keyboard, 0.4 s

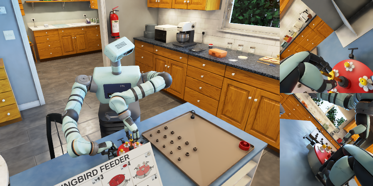R -141 711 730, 38 91 19, 81 -42 40, 0, tips 18 36 68, 15 37 103, 5 37 63. L -46 635 746, 0 100 0, -77 0 63, 18, tips 13 -22 105, 20 -54 105, 6 -52 105. Base. Camera 752, 0 45 89, 100 1 0

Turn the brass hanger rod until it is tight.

L> x6 index 0 6 0 middle 0 6 0
